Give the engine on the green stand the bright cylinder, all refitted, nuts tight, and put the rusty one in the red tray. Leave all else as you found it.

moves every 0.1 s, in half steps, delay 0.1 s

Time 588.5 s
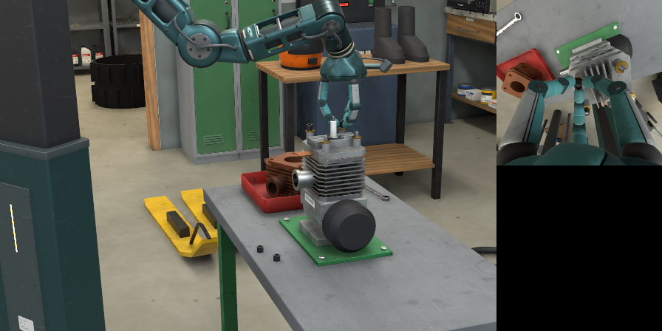C517 R548598651500600499451499413015t500483652i513507652m487508653e473552640

R499498503501398502500t500499500
R498500501503436501500i498499500
R498500501503484501500t500506498i495497497m507496497
R499500498500542500500t500512496i489494493m512493493
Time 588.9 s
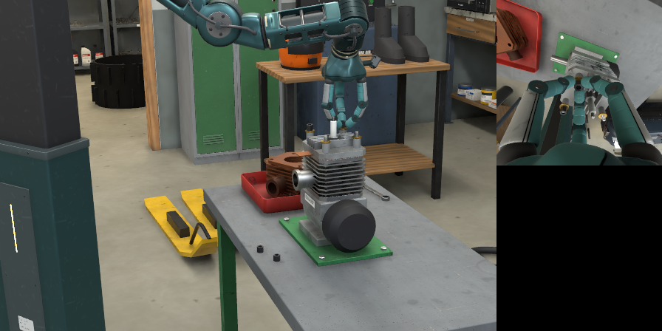C517 R548598651500600500508500400012t500483652i511506653m488507653e483541638

R498500501498588501500t500514494i485492490m516491490
R498500501498608501500i486492491
R498500501500610500500t500509496i490494494m511493494
R498500501499608498500t500503499i496498498m504498498
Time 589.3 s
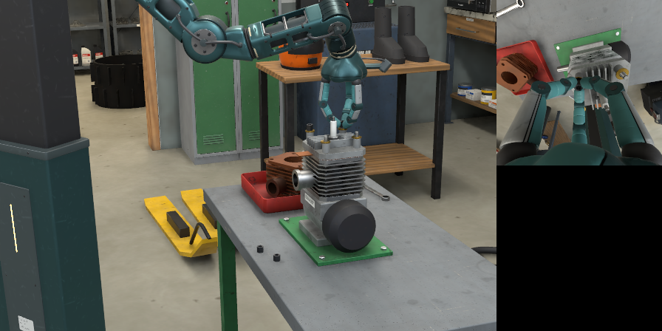C517 R548598651499600500446499416008t500487652i509505652m489506652e475550639

R500498500499592498500t500499500i501500500m499500500
R500500500502518499500t500498500i501501500m499501500
R501500502500436500500t500498500i502501500m499501500
R500500500500398500500t500497500m498501500
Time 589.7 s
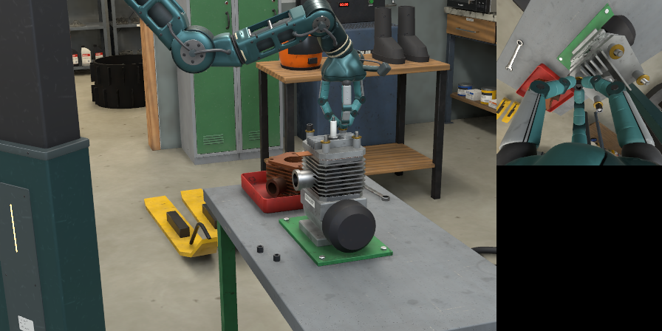C517 R547598651500600500421500439012t500485652i511507652m488507652e469555642

R502500499500392500500t500503500m503499500
R502500499500392500500t500505500m504497500
R501498502503398501500t500501500
R498498501503436501500t500504498i495497498m505497497
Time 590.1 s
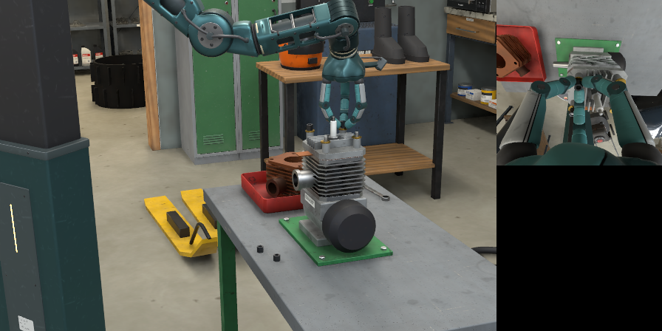C517 R548598651500600499489499401012t500485653i512507652m488507653e478546639

R500500500500484500500t500508495i490494494m510494493
R502500499500542500500t500509495i487493493m512493492
R502500499500588500500t500506497i491495495m509495494
R499498498499606498500
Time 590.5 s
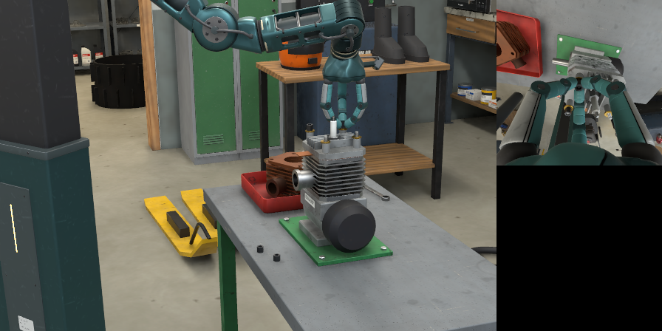C517 R548598651499600500485500401008t500487651i510506651m489506652e481543638

R500498500499608498500t500505498i493496497m508495496
R500500500500608500500t500502499i498499499m503498499
R500498500500594500500t500499500i500500499m499500500
R500498500500518500500i501501500
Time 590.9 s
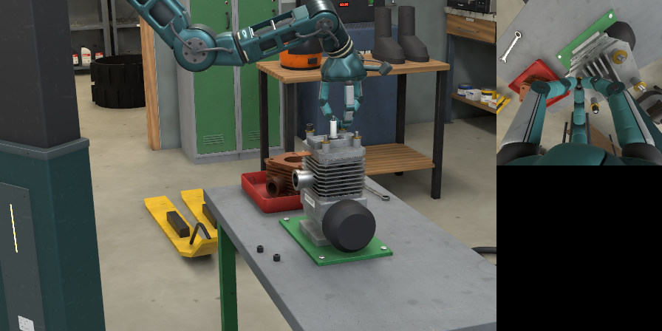C517 R548598651500600500418500443010t500486652i511506652m488507653e470554641

R500500500500436500500t500498500i501501500m499501500
R500500500500398500500t500498500i502501500m498501500
R500502500500392500500t500499501i499500501m501500500
R500500500501390502500i497498501
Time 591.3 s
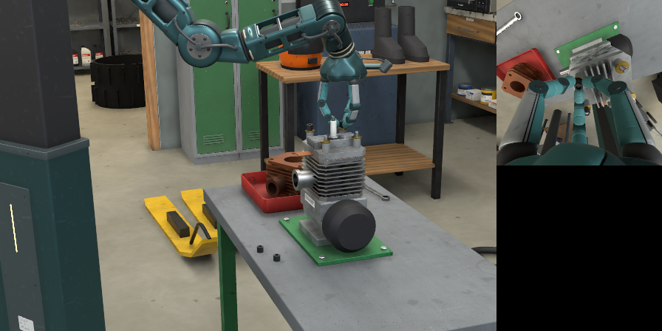C517 R548598651500600499451499413015t500484652i513507652m486508653e473552640

R500498500503398501500m501500500
R500498500502438499500t500501500i499500500m501499500
R500500500500486500500t500506497i494497496m506496496
R498500501500542500500t500510495i489494493m512493493
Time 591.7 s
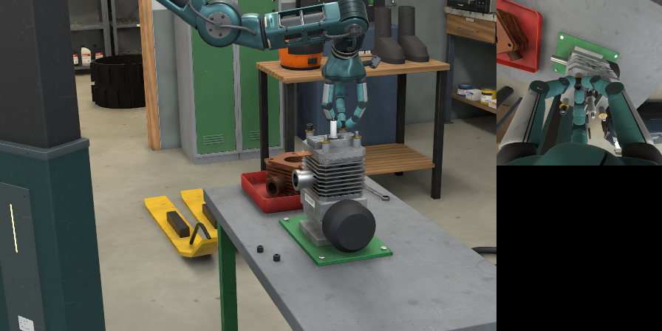C517 R548598651500600500507500400012t500484653i511506653m488507653e483541638

R498500501500586500500t500508496m511494494
R498498501500606500500i491495495
R500498500500610500500t500506497i493496496m508496496
R500498500499610498500t500502499i497499499m503499499
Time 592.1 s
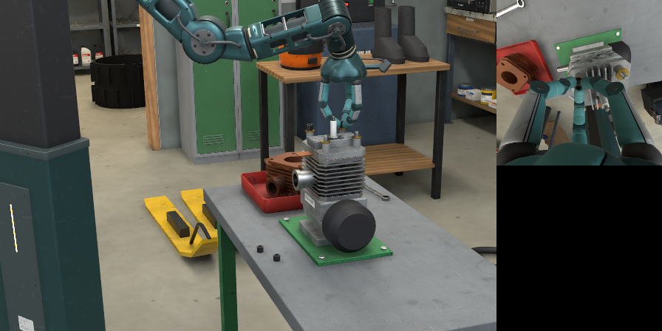C517 R548598651499600500447500415009t500486652i510506652m489506652e475550639

R501498502499594498500t500499500i501500500m499500500
R501498502500516500500t500499500i501501500
R501500502500434500500t500498500i502501500m499501500
R502502499500398500500t500497500m498501499
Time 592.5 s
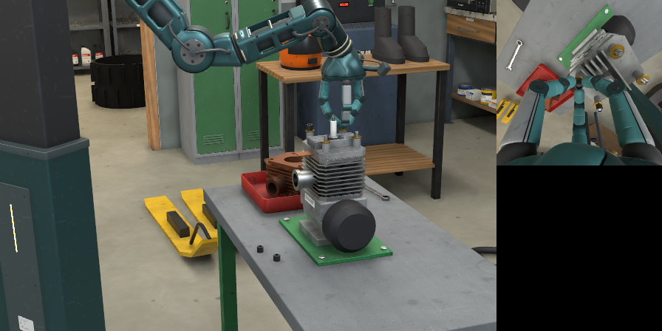C517 R547598651500600500421499439012t500485652i512507652m488507652e469555642

R502502499501392502500t500502500m499500500
R500500500501392502500t500504500
R498498501502400499500m499501500
R498498501502436499500t500501499i497498499m503498499
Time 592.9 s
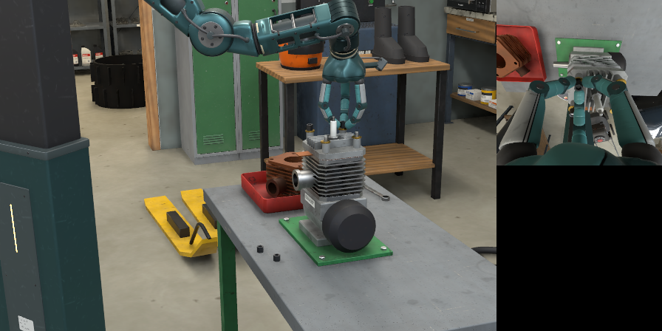C517 R548598651500600499489499401014t500485652i512507652m486508652e479546638

R500498500501484502500t500505497i491495496m508495496
R501500497500542500500t500509495i486492492m513492493
R499500498500588500500t500507496i489493493m510494494
R497498499500606500500t500508496m511494494
